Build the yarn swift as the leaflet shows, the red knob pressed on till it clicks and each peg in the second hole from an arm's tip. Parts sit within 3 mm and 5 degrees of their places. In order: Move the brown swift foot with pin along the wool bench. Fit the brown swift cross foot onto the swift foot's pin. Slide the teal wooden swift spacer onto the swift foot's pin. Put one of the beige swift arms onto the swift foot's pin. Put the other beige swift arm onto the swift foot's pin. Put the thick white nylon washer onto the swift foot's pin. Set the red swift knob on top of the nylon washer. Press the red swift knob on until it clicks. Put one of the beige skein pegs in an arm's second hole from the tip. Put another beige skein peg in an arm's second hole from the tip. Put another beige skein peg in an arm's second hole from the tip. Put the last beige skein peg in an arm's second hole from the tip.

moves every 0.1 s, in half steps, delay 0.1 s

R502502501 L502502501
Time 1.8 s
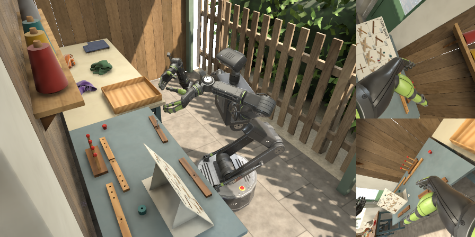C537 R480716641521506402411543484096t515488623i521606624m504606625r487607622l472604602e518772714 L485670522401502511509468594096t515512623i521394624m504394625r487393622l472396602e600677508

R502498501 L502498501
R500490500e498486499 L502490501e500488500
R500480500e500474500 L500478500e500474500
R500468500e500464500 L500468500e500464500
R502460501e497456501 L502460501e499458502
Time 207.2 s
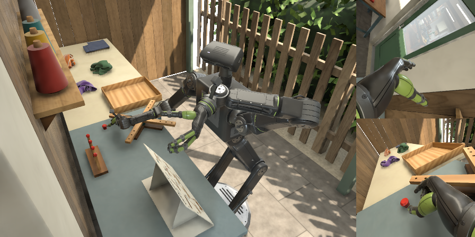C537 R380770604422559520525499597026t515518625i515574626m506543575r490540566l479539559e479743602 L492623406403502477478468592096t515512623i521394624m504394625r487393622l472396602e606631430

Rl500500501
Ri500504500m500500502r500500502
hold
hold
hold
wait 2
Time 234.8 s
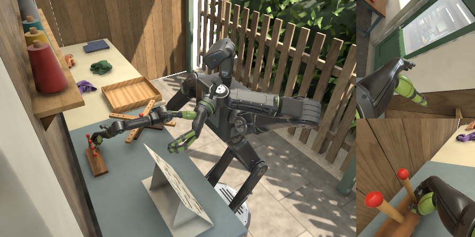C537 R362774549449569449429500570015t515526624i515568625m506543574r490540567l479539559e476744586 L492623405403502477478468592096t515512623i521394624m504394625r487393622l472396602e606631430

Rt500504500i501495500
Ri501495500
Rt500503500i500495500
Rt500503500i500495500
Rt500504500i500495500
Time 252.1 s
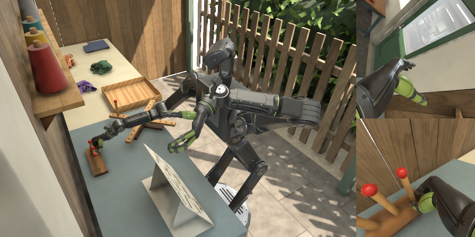C537 R369775535475570433406500535004t515532624i516558625m507544566r491540558l479540553e473741593 L492623406403502477478468592096t515512623i521394624m504394625r487393622l472396602e606631430

R501476502e494492511
R507466506t502514496m500501498r499501499l500501499e498492518
R518458513e507496529
R538458526
R565464546r500502499l500501499
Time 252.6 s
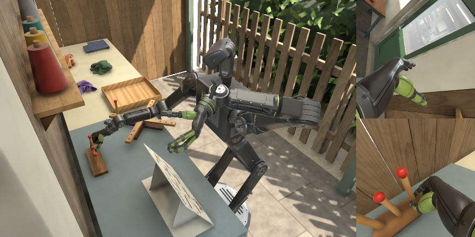C537 R372766537475570433407500536004t515532624i516558625m507545563r490541557l478541551e474739598 L492623405403502477478468592096t515512623i521394624m504394625r487393622l472396602e606630430

R583472556
R589476558498500501500
R589478560
R589480560500500500500e567482586
R589480558e568472583
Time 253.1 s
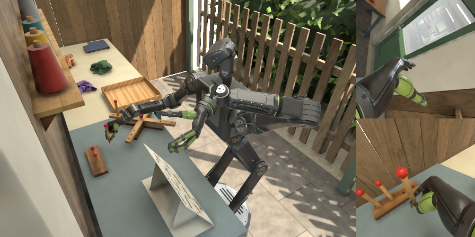C537 R395758553474569433407500536004t515532624i516558625m507545563r490543556l478542551e489741619 L492623406403502478478468592096t515512623i521394624m504394625r487393622l472396602e606631430

R589480558e574468577
R589482558e582468569
R586488557e587468559
R571504546500500500500e577476539
R545526528
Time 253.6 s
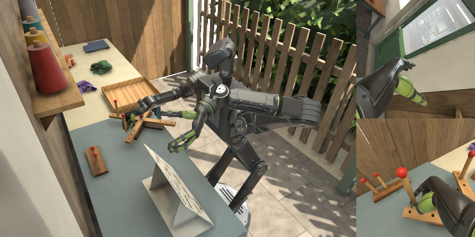C537 R416754567474570433407500536004t515532624i516558625m507545563r490543556l478542551e511734639 L492623406403502478478468592096t515512623i521394624m504394625r487393622l472396602e606631430

R520532514
R505520507
hold
R500502500
hold
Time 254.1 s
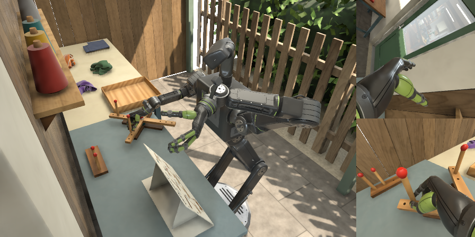C537 R422758571474569433407500536004t515532624i516558625m507545563r490543556l478542551e519733641 L492623406403502477478468592096t515512623i521394624m504394625r487393622l472396602e606630430

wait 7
R499502498
hold
hold
hold
R501506497
R500510496
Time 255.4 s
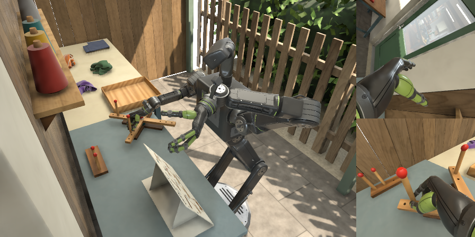C537 R422758570474569433407500536004t515532624i516558625m507545563r490543556l478542551e519733640 L493623406403502477478468592096t515512623i521394624m504394625r487393622l472396602e606630430

R500512496
R501512497
R500510500
R500508500
R500508500
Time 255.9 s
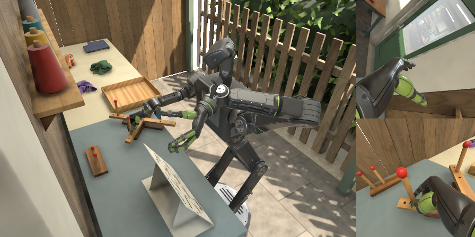C537 R422761570474569433407500536004t515532624i516558625m507545563r490543556l478542551e519734639 L493623406403502477478468592096t515512623i521394624m504394625r487393622l472396602e606630430

R500508500
R500508500
R502508499
R502508499
R500510500
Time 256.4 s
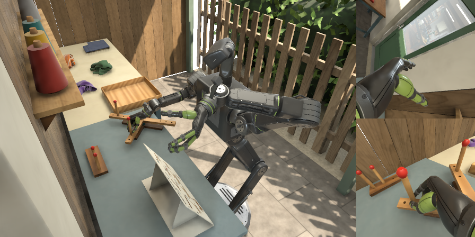C537 R422762570474569433407500536004t515532624i516558625m507545563r490543556l478542551e520735639 L493623406403502477478468592096t515512623i521394624m504394625r487393622l472396602e606630430

hold
hold
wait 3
R501502502
R501502504
hold
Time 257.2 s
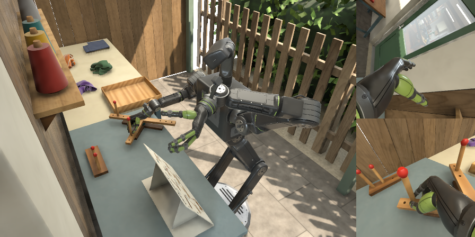C537 R422763570474569433407500536004t515532624i516558625m507545563r490543556l478542551e520735639 L493623406403502477478468592096t515512623i521394624m504394625r487393622l472396602e606630430

R501502502
R501502502
hold
hold
hold
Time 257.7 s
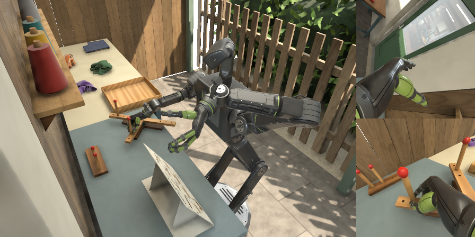C537 R422763570474569433407500536004t516532624i516558625m507545563r490543556l478542551e520735639 L493623406403502477478468592096t515512623i521394624m504394625r487393622l472396602e606630430

hold
Rt500514496
hold
hold
R501504497
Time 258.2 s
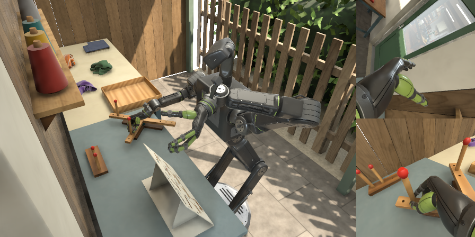C537 R422763570474569433407500536004t515532624i516558625m507545563r490543556l478542551e520735639 L493623406403502477478468592096t515512623i521394624m504394625r487393622l472396602e606630430

R500508496
R500510500
R501510502
R500510500
R501510497
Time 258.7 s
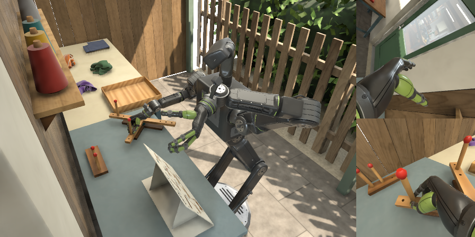C537 R422765570474569433407500536004t514532624i516558625m507545563r490543556l478542551e521736638 L493623406403502477478468592096t515512623i521394624m504394625r487393622l472396602e606630430

hold
R500504500
hold
hold
hold
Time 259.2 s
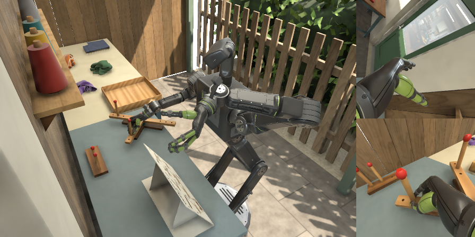C537 R422766570474569433407500536004t514532624i516558625m507545563r490543556l478542551e521736638 L493623406403502477478468592096t515512623i521394624m504394625r487393622l472396602e606630430

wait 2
Rt501507498i501493498
Rt499500500i500499500
Rt500498500i500502500
Rt500496500i500504500
Rt500491500i499511500m500500502r500499502l500499501
